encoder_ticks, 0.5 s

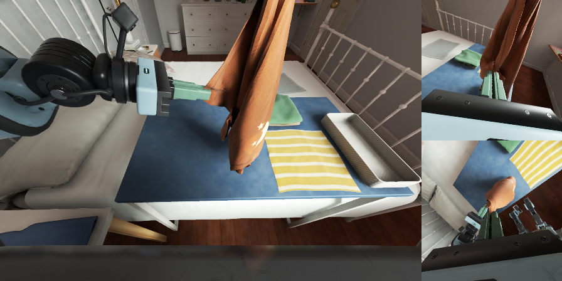R joints 164 24 -77 80 -60 107 98, 449 -87 1267, 21 20 -96, -46 -84 -28, 3. L joints 124 51 -80 126 -88 27 6, 470 16 1066, 28 -91 -32, -96 -29 0, 3. Torso joints 338. Base. Head 0 52. Camera 212 0 1232, 62 0 -78, 0 -100 0
3912,2318,1172,2953,1367,3268,3161,3,3459,2624,1136,3479,1048,2360,2119,3,338,0,0,2048,2048,2634

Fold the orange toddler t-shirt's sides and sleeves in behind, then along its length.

3879,2316,1211,2943,1361,3287,2952,3,3491,2644,1171,3445,1220,2470,1985,4,338,0,0,2048,2048,2634
